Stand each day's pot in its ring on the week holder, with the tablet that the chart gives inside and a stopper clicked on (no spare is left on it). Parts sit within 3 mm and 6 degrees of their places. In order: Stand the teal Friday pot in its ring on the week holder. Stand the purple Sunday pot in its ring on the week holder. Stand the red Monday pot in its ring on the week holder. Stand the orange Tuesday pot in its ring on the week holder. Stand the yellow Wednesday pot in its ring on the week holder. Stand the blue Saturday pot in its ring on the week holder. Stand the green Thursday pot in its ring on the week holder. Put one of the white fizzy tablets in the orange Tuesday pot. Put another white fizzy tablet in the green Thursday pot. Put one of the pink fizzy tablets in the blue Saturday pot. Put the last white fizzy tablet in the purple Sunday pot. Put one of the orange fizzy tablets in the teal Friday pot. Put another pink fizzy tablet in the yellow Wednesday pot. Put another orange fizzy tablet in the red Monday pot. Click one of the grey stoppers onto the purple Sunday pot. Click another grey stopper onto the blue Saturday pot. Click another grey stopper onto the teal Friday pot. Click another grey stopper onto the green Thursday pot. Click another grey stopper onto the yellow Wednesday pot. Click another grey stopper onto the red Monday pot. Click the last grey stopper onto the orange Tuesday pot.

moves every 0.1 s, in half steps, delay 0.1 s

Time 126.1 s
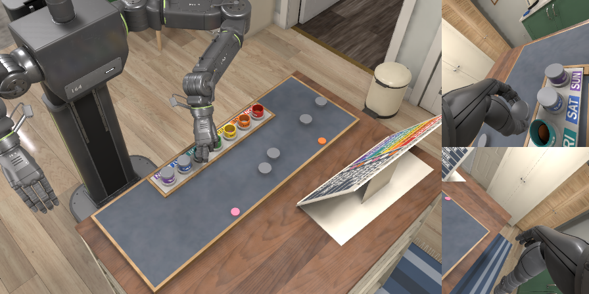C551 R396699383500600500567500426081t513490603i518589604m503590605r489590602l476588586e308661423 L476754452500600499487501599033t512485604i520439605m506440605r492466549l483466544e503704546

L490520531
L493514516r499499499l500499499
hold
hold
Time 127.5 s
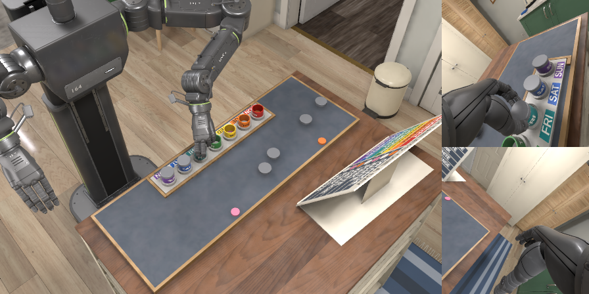C551 R396699383500600500567500426081t513490603i518589604m503590605r489590602l476588586e308661423 L475759457500600500487500599033t513485604i520439605m506440605r492465547l482465543e503707549

hold
hold
L500508503t503476494i498512497m499511497r500499500
L500512503t505463486i498519495m499517494r500500501l500500501
L500516503t506456480i497523492m499521491
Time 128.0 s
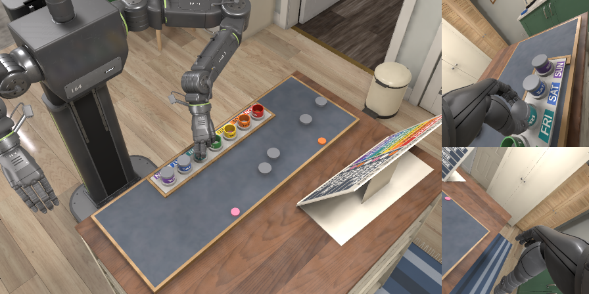C551 R396699383500600500567500426081t513490603i518589604m503590605r489590602l476588586e308661423 L475760457500600500487500599032t513485604i520439605m505440605r492464547l482465543e503707549

L500522503t506456479i497524492m499521491
L500526503r500499499
L501528501t506456479m499521491l500500499
L501528501
